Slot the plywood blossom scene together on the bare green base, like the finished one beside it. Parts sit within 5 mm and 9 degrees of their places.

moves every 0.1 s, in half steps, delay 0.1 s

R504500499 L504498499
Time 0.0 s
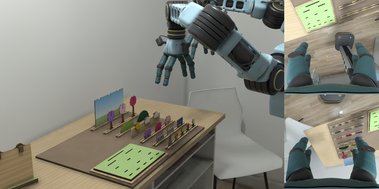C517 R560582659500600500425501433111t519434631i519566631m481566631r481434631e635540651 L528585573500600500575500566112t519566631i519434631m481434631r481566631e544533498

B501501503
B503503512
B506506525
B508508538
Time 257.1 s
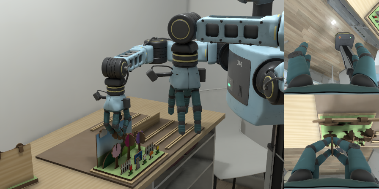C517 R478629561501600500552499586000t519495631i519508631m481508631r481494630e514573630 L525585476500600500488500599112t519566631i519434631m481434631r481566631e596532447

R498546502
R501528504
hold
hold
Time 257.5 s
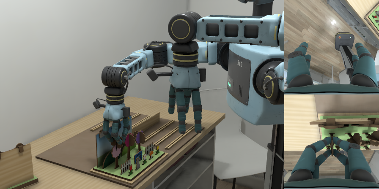C517 R478636561500600500552500586000t519495631i519508631m481508631r481494630e514576629 L525585477500600500488500599112t519566631i519434631m481434631r481566631e596532447

hold
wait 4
R499506504502500500500
R497508505506498497500
R497512505505498495500
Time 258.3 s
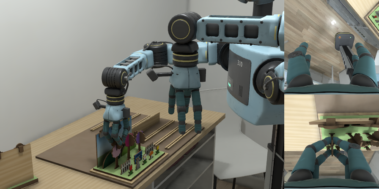C517 R478636561500600500552500586000t519495631i519508631m481508631r481494630e514576629 L525585477500600500488500599112t519566631i519434631m481434631r481566631e596532447

R496514503
R499514504
R501514504
R501514504
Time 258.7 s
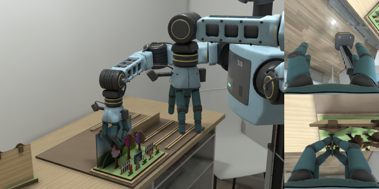C517 R477638561502600502551497586000t519495631i519508631m481508631r481494630e513577627 L525585477500600500488500599112t519566631i519434631m481434631r481566631e596532447

R503514504
R503516504
R503518504
R501520504
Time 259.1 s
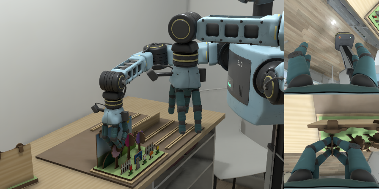C517 R477639561502600502551497586000t519495631i519508631m481508631r481494630e513578626 L525585477500600500488500599112t519566631i519434631m481434631r481566631e596532447

R501520504
R503518504
R503518504502500502500
R502516502
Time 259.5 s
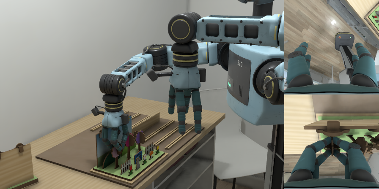C517 R477642561502600502551497586000t519495631i519508631m481508631r481494630e514579626 L525585477500600500488500599112t519566631i519434631m481434631r481566631e596532447

R502516502
hold
R501510504t500525484i500462470m500463471
R501506504
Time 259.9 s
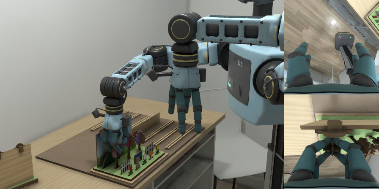C517 R477644561501600503551497586000t519495631i519508631m481508631r481494630e514579626 L525585477500600500488500599112t519566631i519434631m481434631r481566631e596532447

hold
hold
R500500502
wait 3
R502500502
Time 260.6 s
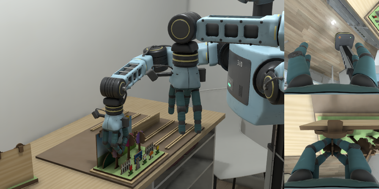C517 R477644561501600503551497586000t519495631i519508631m481508631r481494630e514580625 L525585477500600500488500599112t519566631i519434631m481434631r481566631e596532447

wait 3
Rt500518490i500471482m500472482r500526483
R501500504t500506498i500491496m500491496r500508496
R501502506t500499500i500501500m500501500r500499500
Rt500497500i500503500m500503500r500497500
Rt500494500i500505500m500505500r500495500
Rt500480499i500518499m500519499r500481499
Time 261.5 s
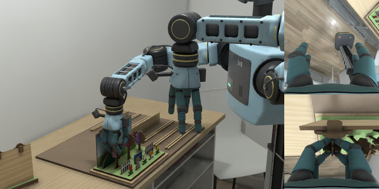C517 R477644561501600503551497586002t519492631i519510631m481510631r481492631e514580626 L525585477500600500488500599112t519566631i519434631m481434631r481566631e596532447

Rt500479500i500518500m500519500r500479500
Rt500486500i500513500m500513500r500485500
hold
hold
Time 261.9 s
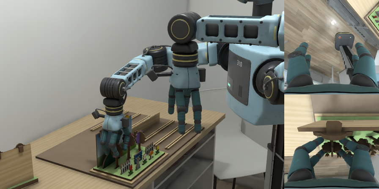C517 R477644561502600503551497586038t519472631i519527631m481527631r481473631e514580626 L525585477500600500488500599112t519566631i519434631m481434631r481566631e596532447

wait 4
R502496502
R502488502
R502476502
R502460502
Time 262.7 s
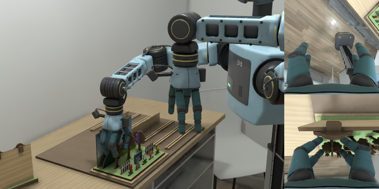C517 R477644561501600503551497586041t519471631i519528631m481528631r481471631e514580626 L525585477500600500488500599112t519566631i519434631m481434631r481566631e596532447

R503444504
R504422510
R503402518
R503390534
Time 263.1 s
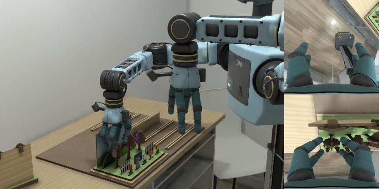C517 R477636561501600503551497586041t519471631i519528631m481528631r481471631e513576627 L525585477500600500488500599112t519566631i519434631m481434631r481566631e596532447

R504388548
R506398560
R506414562
R507436556
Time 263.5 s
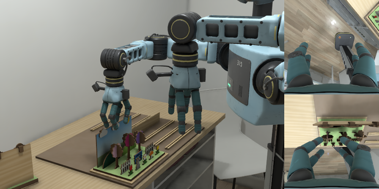C517 R478618568501600503551497586041t519471631i519529631m481528631r481471631e515568635 L525585477500600500488500599112t519566631i519434631m481434631r481566631e596532447

R505456544
R502476528
R503488516
hold
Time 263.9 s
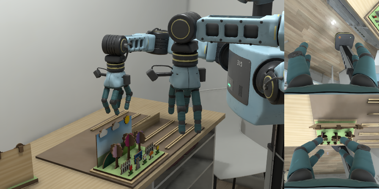C517 R478611574501600503551497586041t519471631i519529631m481528631r481471631e516566639 L525585477500600500488500599112t519566631i519434631m481434631r481566631e596532447

hold
hold
hold
hold
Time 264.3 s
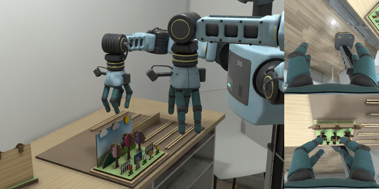C517 R478611575501600503551497586041t519471631i519529631m481528631r481471631e516565639 L525585477500600500488500599112t519566631i519434631m481434631r481566631e596532447

hold
hold
hold
hold
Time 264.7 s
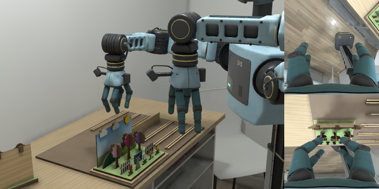C517 R478611575501600503551497586041t519471631i519529631m481528631r481471631e516565639 L525585477500600500488500599112t519566631i519434631m481434631r481566631e596532447

done
